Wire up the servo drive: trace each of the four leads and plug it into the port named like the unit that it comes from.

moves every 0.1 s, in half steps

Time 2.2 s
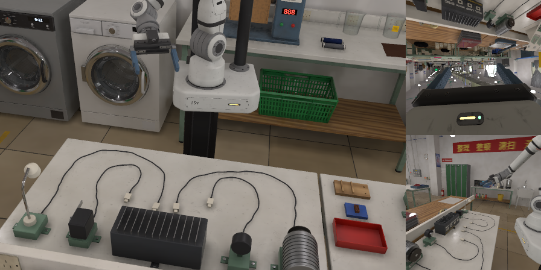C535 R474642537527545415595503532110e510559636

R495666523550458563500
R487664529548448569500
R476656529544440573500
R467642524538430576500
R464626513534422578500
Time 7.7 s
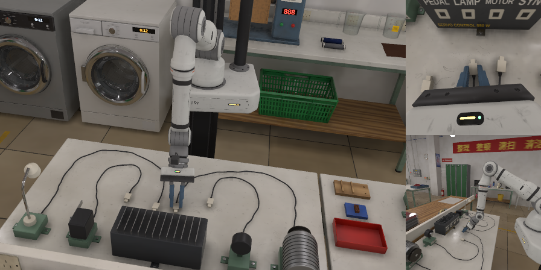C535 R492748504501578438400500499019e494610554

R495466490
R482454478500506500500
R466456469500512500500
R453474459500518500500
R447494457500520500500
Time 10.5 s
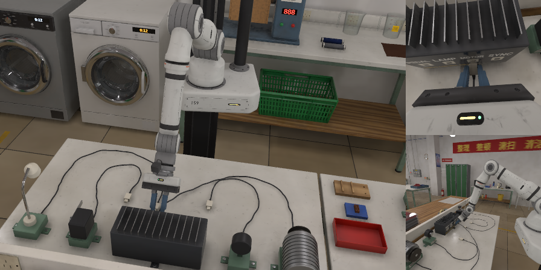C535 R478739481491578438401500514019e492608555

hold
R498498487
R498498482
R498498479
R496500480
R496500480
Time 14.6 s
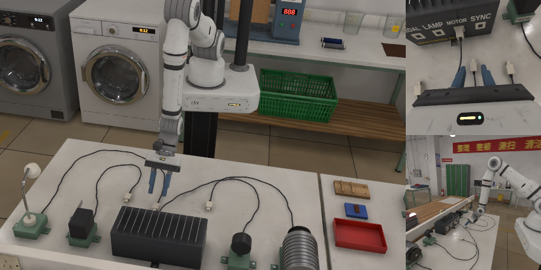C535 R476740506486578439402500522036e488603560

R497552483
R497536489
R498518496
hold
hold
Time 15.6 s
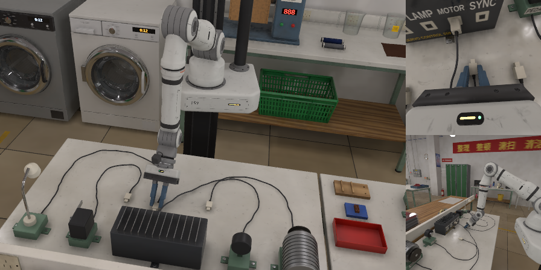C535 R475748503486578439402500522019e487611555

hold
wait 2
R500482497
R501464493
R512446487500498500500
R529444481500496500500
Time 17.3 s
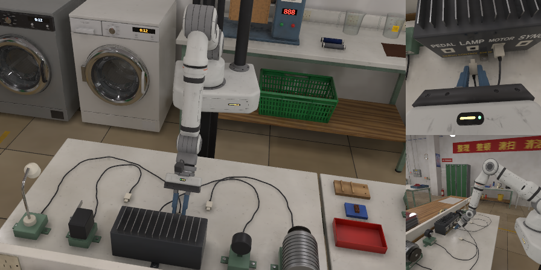C535 R494741486491578438401500515019e502608553

hold
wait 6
R495490490
R494482480
R494482478
R495488482
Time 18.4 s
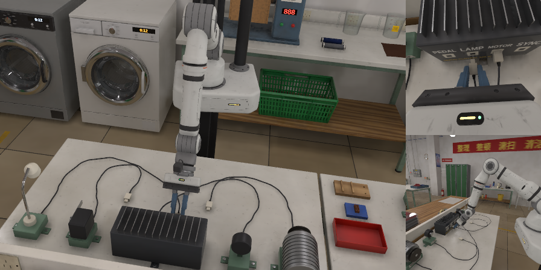C535 R494739483491578438401500515019e502607554

R495494485
R497498489
R498500490
R500500492
R500498492
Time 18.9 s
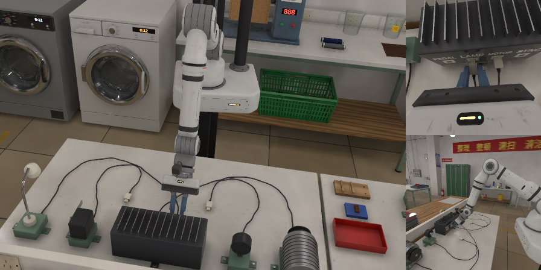C535 R493738480491578438401500515019e502608554

R500498492
hold
R500498494
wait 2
R498498487
R496500480
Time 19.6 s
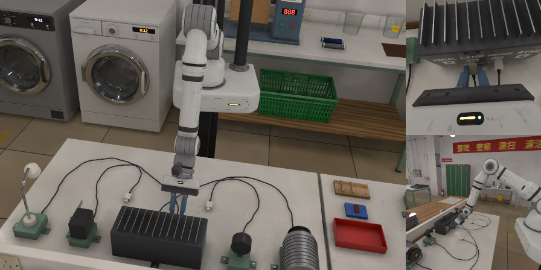C535 R493738479491578438401500515019e502608553

R496500477
R498500479
R496500480
hold
hold
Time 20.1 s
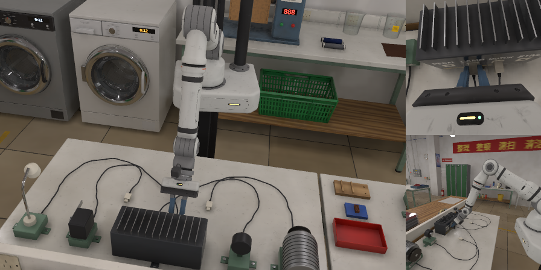C535 R493738478491578439401500514019e502609553

R498500496
R500498503
hold
hold
R500498503500500500512
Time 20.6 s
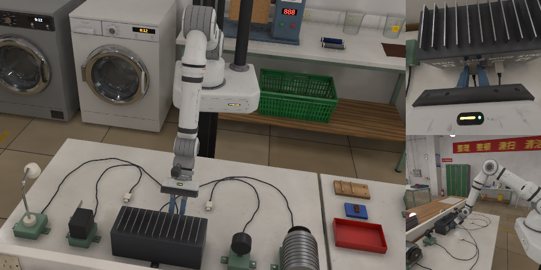C535 R493738478491578438401500514019e502609553

hold
hold
hold
hold
hold
R502484513500500500505
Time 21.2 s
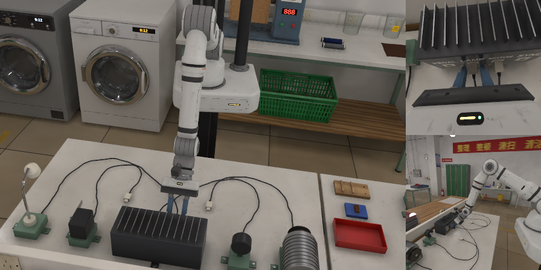C535 R493738478491578438401500514035e502609553

R508468527
R522458547
R539466564
R558484576
R569498581
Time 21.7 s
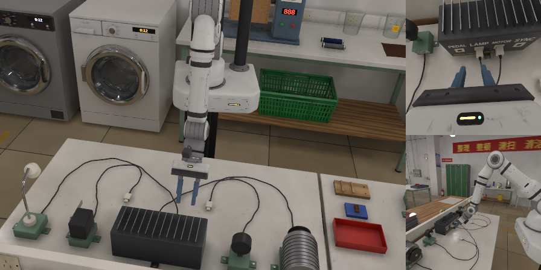C535 R501731493491578438401500514036e506599559

R575508586501498499500
R575508584
R568506577
R558506564503500500500
R541504547
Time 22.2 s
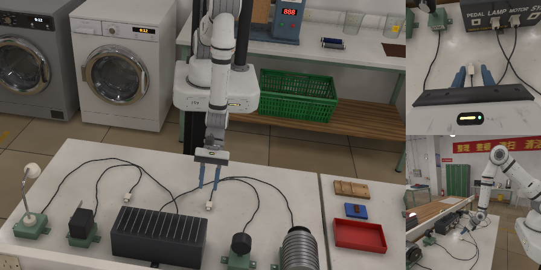C535 R518733512491579439401500514036e519595562

R527502530
R513500515
hold
R500500500
hold
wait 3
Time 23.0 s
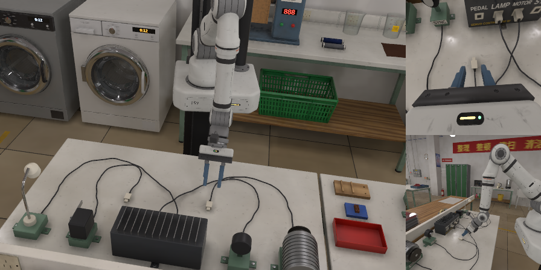C535 R520733514491579439401500514036e523595563

R498520490
R496540480500498500500
R493558472
R492562473500498500500
R495552482
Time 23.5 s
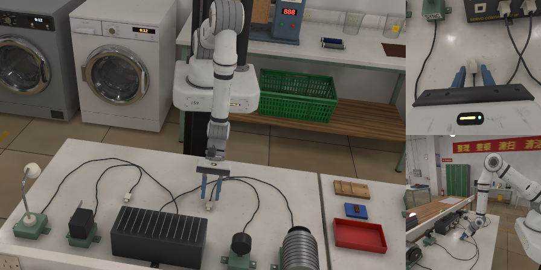C535 R519744509492579439401500513036e522604556

R498536490
R500518497
R500506500
hold
R500498500500498500464
hold
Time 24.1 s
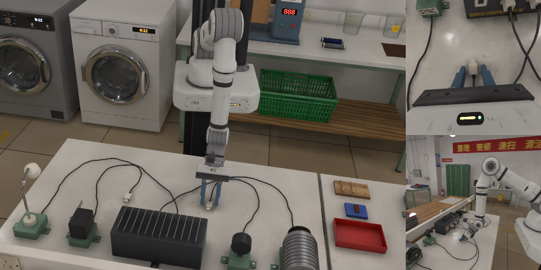C535 R519748508493579439401500512036e522609553

hold
hold
hold
hold
hold
hold
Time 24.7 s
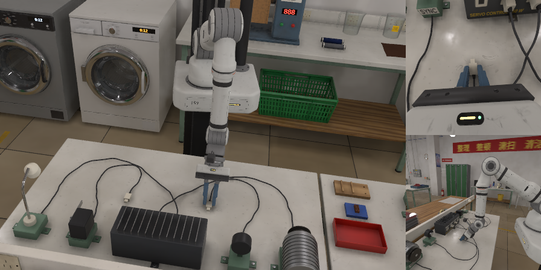C535 R519748508493579439401500512019e521609553

R498480496
R495456490
R477438487
R453438486500502500500
R419460485
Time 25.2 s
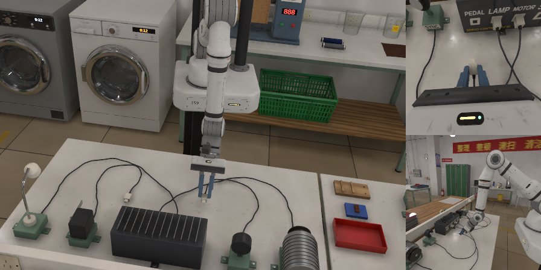C535 R513736505492579439401500512019e517600558

R396486485
R382502489500502500500
R379504489
R381504490499502501500
R382504489
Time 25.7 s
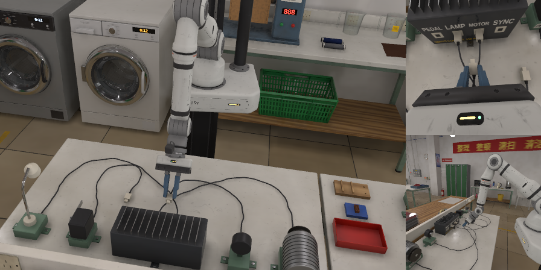C535 R484737502492578439401500513019e495600560

R389506481500502500500
R403510472
R431516460500502500500
R459518453
R483516460
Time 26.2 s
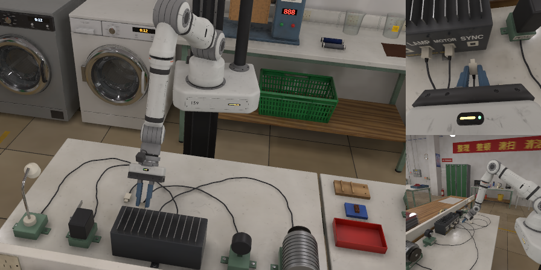C535 R465740493492579439401501514019e481606560

R493510472
R498504487
hold
R500500500
hold
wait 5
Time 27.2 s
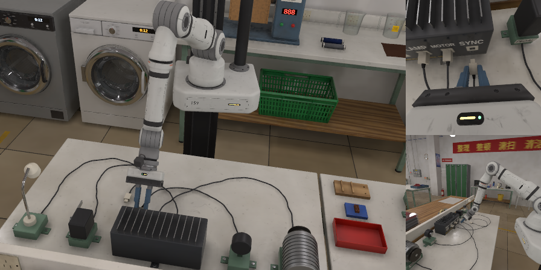C535 R465741490491579439401500514019e481609558

R498490490
R495482482
R494482478
R495488482
R498494485
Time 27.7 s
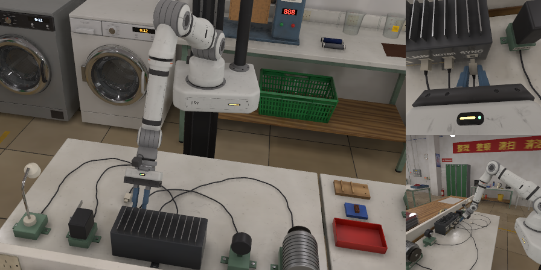C535 R464738487491579439401500514019e481608559

R498498487
R498500490
R498500493
R500498492
R500498492
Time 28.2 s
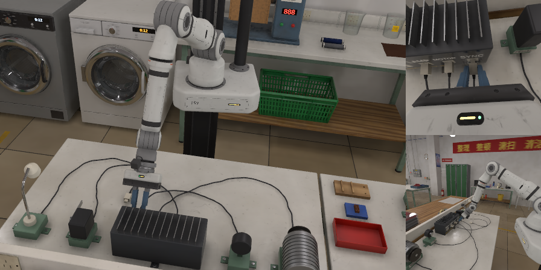C535 R463738484491579439401500514019e482609558

R498498493
R500498494499500501500
hold
hold
hold
R500498489
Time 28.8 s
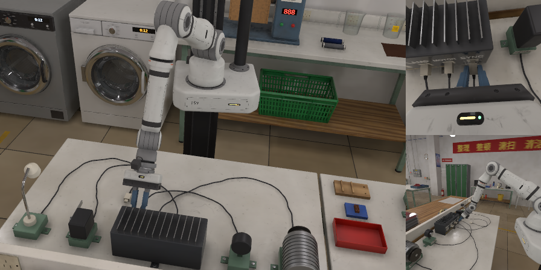C535 R463738484491579439401500515019e482609558

R498498482
R498498479
R498500479
hold
hold
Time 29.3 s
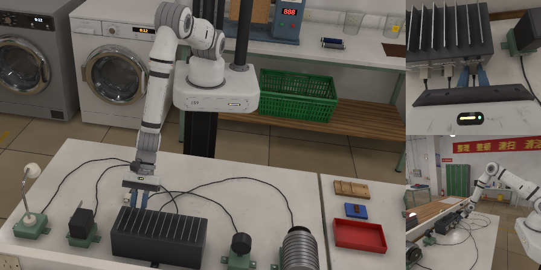C535 R463738482491579440401500515019e482610557

hold
R500498494
R501498501
R500498503
hold
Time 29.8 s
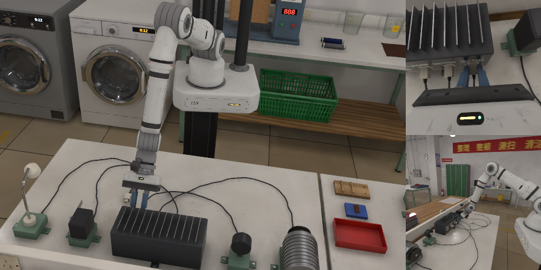C535 R463738482491579439401500515019e482609558

hold
R500498503500500500512
hold
hold
hold
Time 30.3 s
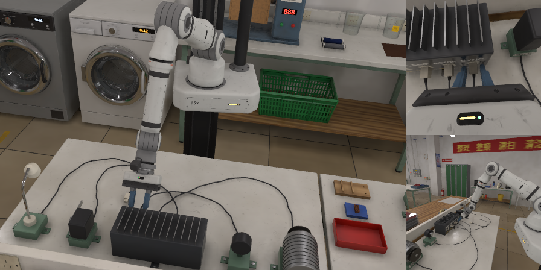C535 R463738482491579439401500515031e482609558

hold
hold
R502486510500500500505
R504472523
R499460543
R491462560
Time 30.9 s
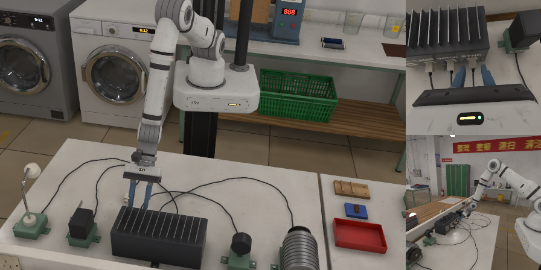C535 R463733488491579439401500515036e482604561

R477478577
R468496590
R464506595499498499500
R464506592
R468506582
